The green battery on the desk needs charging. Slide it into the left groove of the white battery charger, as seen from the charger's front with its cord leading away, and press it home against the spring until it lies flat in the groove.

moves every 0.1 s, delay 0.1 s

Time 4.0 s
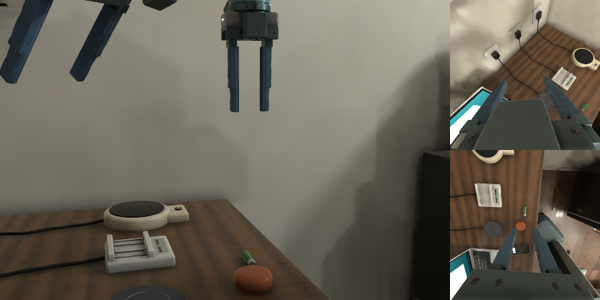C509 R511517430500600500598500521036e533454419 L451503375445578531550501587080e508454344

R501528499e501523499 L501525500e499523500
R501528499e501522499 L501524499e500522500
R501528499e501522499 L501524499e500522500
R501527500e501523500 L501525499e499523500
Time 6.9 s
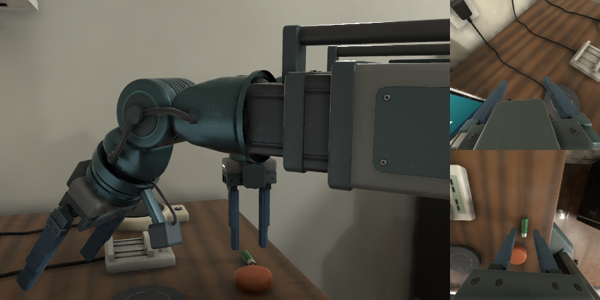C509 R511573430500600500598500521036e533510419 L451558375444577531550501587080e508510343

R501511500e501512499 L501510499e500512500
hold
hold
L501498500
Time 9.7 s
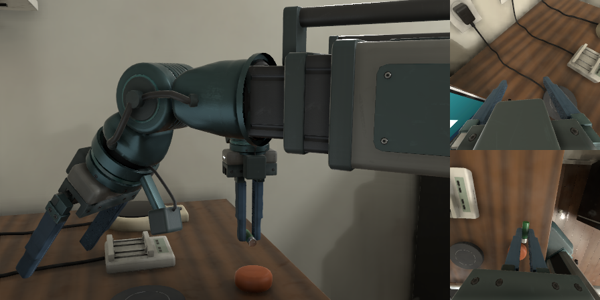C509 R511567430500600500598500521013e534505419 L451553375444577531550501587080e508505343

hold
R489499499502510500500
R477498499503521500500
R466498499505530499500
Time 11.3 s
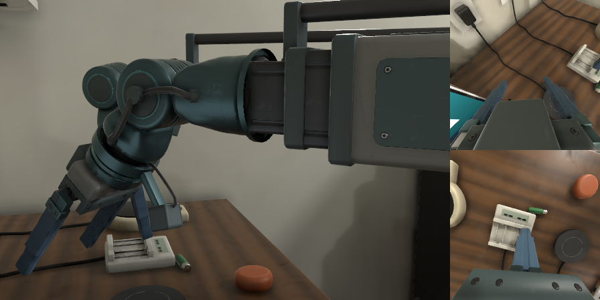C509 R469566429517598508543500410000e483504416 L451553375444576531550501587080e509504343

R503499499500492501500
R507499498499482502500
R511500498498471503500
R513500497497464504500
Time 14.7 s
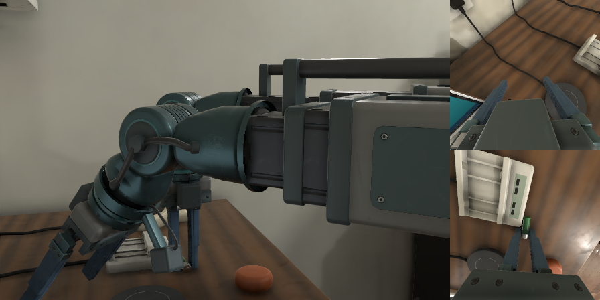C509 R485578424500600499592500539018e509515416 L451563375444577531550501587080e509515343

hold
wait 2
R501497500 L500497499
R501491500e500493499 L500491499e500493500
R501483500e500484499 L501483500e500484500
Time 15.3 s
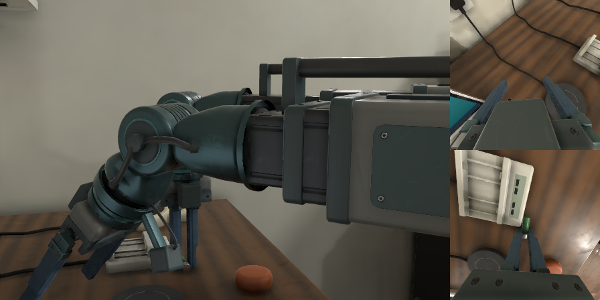C509 R485577424500600499592500539013e509515416 L451563375444577531550501587080e508515343

R501476499e500479499 L502476500e501479500
R501475499e500477499 L501475500e500477500
R501480499e500482499 L501480500e500482500
R501489500e500491499 L501489500e500491500
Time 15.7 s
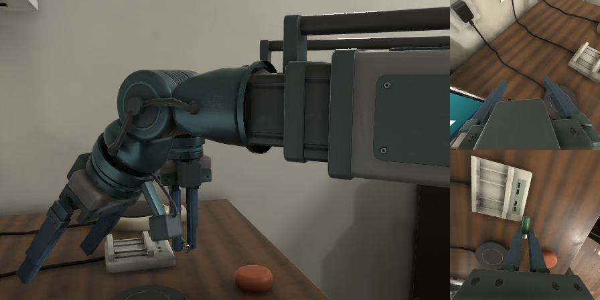C509 R485569424500600500592500539013e509507416 L451554375444576532550501587080e509507343

hold
hold
R495499501502509500500
R490499502503520501500 L501499499
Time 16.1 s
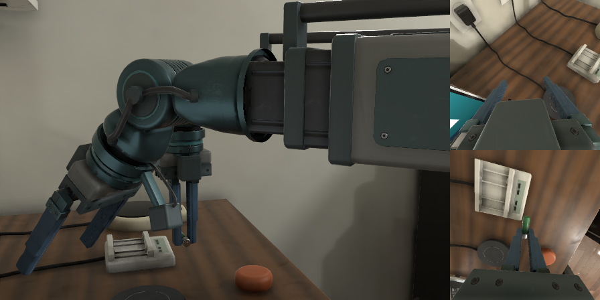C509 R485567424500600500593500538013e509504416 L451553375444577531550501587080e509504343

R485499502504529501500
R483498503504534500500
R482498503505538500500
R481498503505540499500
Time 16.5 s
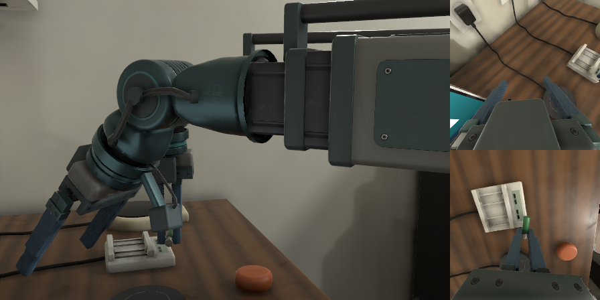C509 R478567426501600506600500494013e503505414 L451553375444576531550501587080e509505343

R481497503505541498500
R480497503505542498500
R481497502504542497500
R482497502504541497500
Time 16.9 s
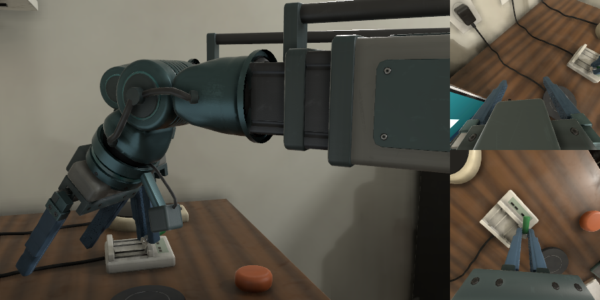C509 R469567427508599510579500438013e490505413 L451553375444576531550501587080e509505343

R483497502503538496500
R485496501502534496500
R489497501501526497500
R493497500501517498500
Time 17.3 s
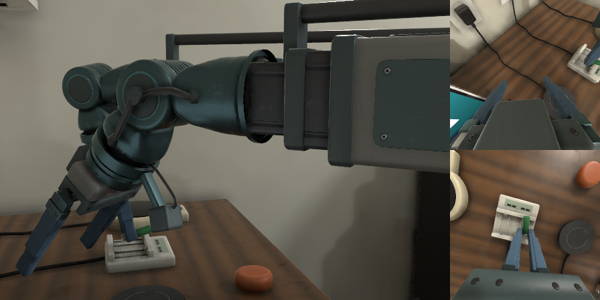C509 R462566428519598507537499407013e476505416 L451553375444576531550501587080e509505343

R497497500501509499500
hold
hold
R501499500
R501503500e500504501 L500503500e499504500
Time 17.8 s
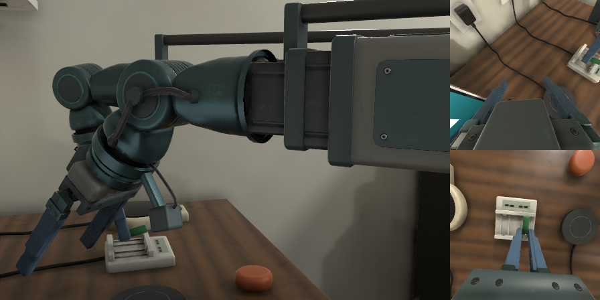C509 R461566428521598506526500403013e472505417 L451553375444576532550501587080e509505343

R501509500e500511501 L500509500e499511500
R500513500e500514500 L501513500e500514500
R500509499e500511500 L501509500e500511500
hold
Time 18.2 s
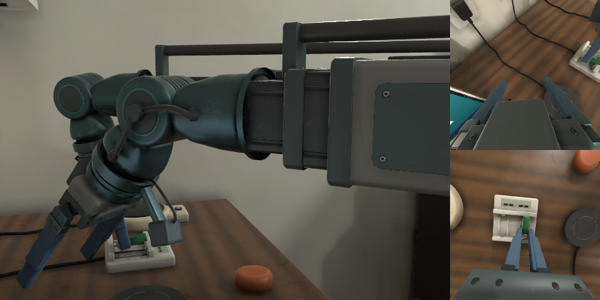C509 R460570428521598506526500403013e472508417 L451557375444577532550501587080e508508343

hold
R501498500
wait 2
R500498500500501500500
R499498500
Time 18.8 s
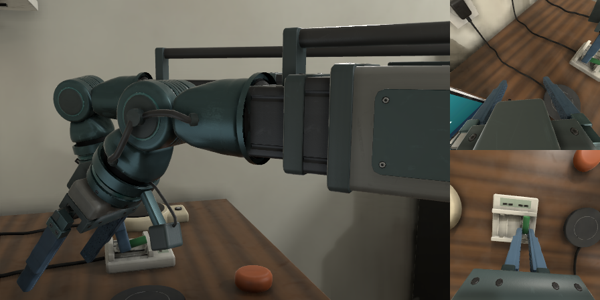C509 R460571428521598506526500404013e472509417 L451557375444576531550501587080e509509343

R498499500
R499499500500500501500
R500499500499500502500
R500500500499500504500
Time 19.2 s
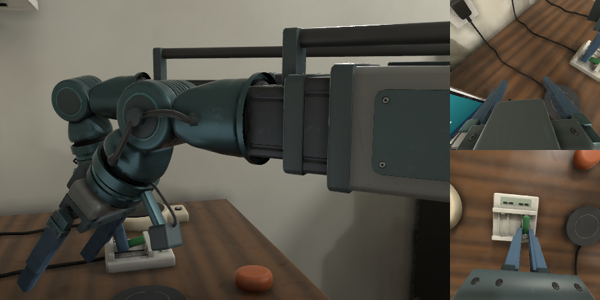C509 R460571428520598505525500403013e471509417 L451557375444576531550501587080e509509343

R500501499499500506500
R501501499498500507500
R501500500498500507500
R501500500498500508500
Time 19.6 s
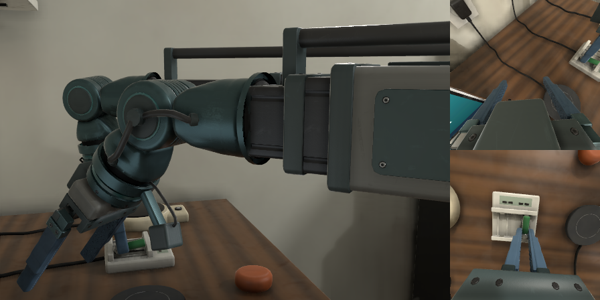C509 R460572428513599503525500403013e476509418 L451557375444576532550501587080e508509343

R501500500498500508500
R501499500498500507500
R501499500499500504500
R501498500499500503500
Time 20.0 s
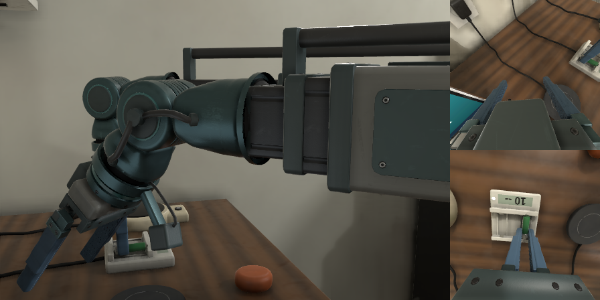C509 R459572428502600500525500403013e482509419 L451557375444576531550501587080e508509343

hold
hold
hold
R501500499 L501500500
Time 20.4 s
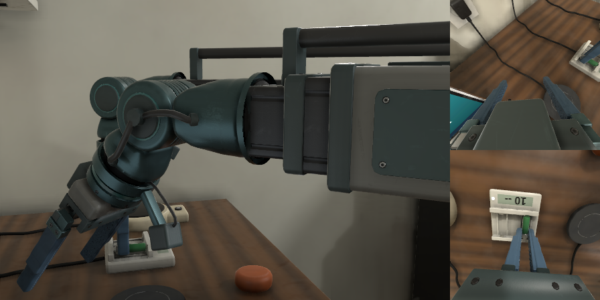C509 R459572428499600499525500403013e484509420 L451557375444576532550501587080e508509343

R501502499 L501502500
L501502499
R501500500
hold
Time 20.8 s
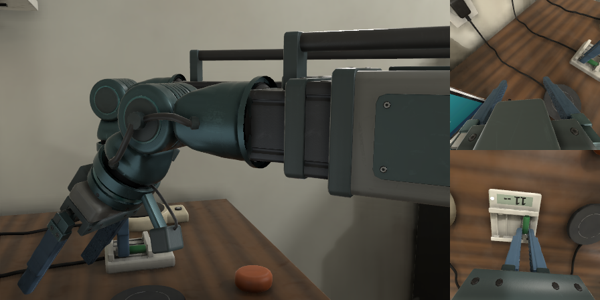C509 R460573428499600500525500403013e484510420 L451558375444576532550501587080e508510343

hold
R501500500500500500510
R501500500500500500508
hold
hold
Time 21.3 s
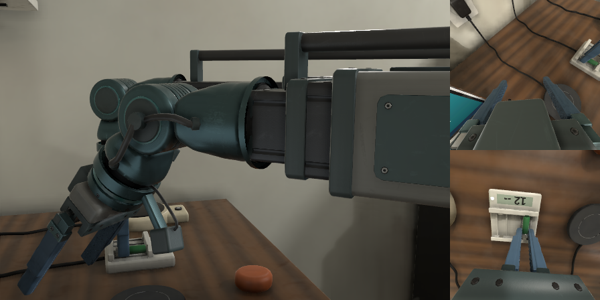C509 R460573428499600500525500403013e484510419 L451558374444576532550501587080e508510343

hold
hold
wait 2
R500499500 L500499501
R500494500e499494500 L500494501e500494500
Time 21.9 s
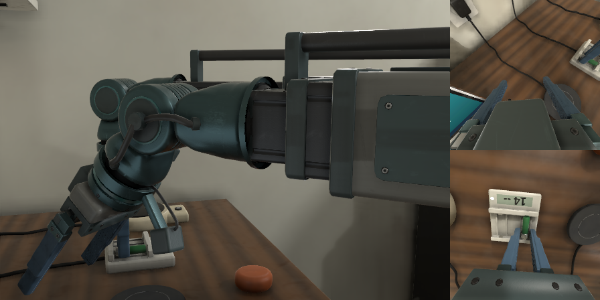C509 R460573428499600500525500403020e484510419 L452558374444576532550501587080e509510343

R500486500e499486500 L500486500e500486500
R501476500e499480501 L501476500e501480499
R501470500e499477501 L501470499e503477499
R501468500e499477500 L501468500e503477498
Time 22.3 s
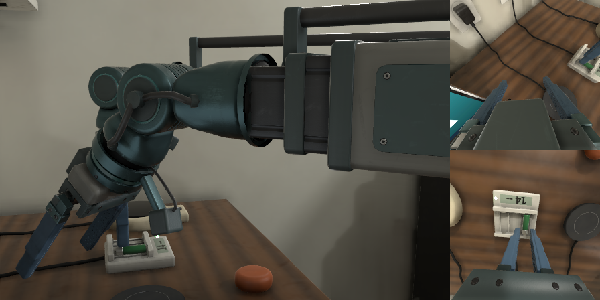C509 R459567428500600500525500403021e484505419 L451552375443576532550501587080e509505343

R501470499e499477500 L501471499e502477499
R501468499e499477500 L501471500e501477500
R501470500e499477500 L501473500e500477500
R501473500e499477501 L501476500e498477501
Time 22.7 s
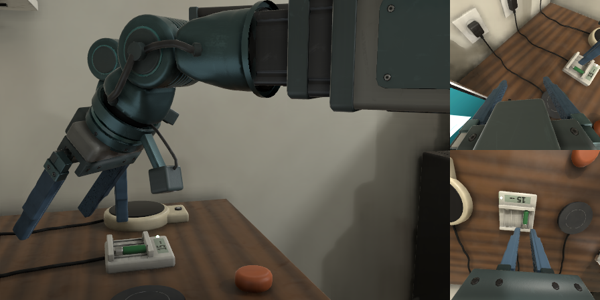C509 R459557428499600500525500403021e484495419 L451541375443575532550501587080e509495343

R501479500e499480500 L500482500e497480502
hold
L501497499
hold
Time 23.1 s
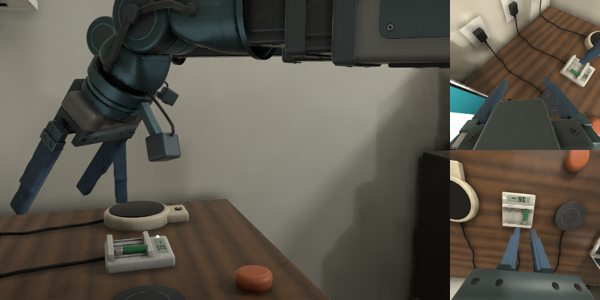C509 R460551428499600500525500403021e484487419 L451536375444577531550501587080e508487343

hold
L501498500
hold
hold
hold
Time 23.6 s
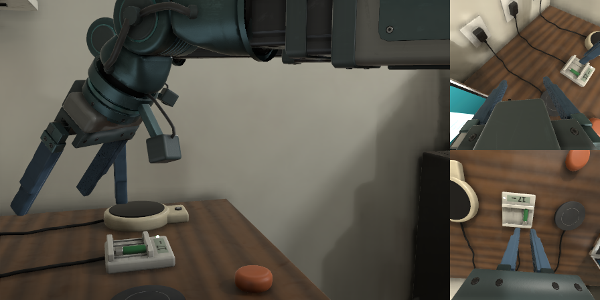C509 R460551428499600500525500403021e484488419 L451536375444576532550501587080e509488343

hold
hold
hold
hold
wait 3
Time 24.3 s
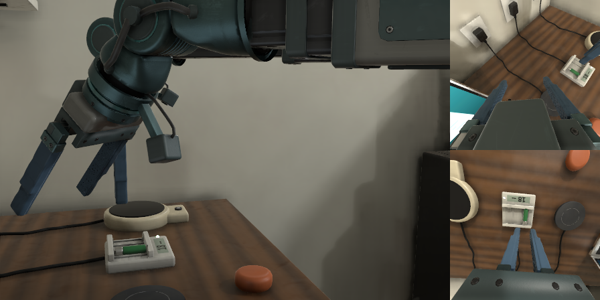C509 R460551428499600500525500403021e484488419 L451536375444576532550501587080e509488343

hold
hold
hold
hold
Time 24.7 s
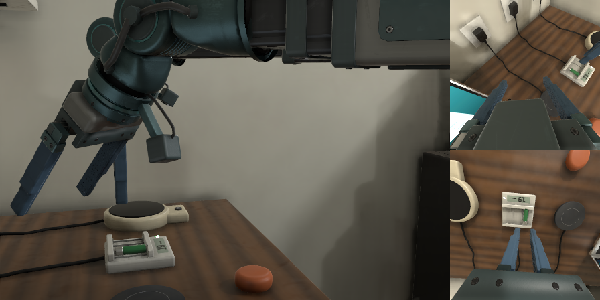C509 R460551428499600500525500403021e484488419 L451536375444576532550501587080e509488343

done
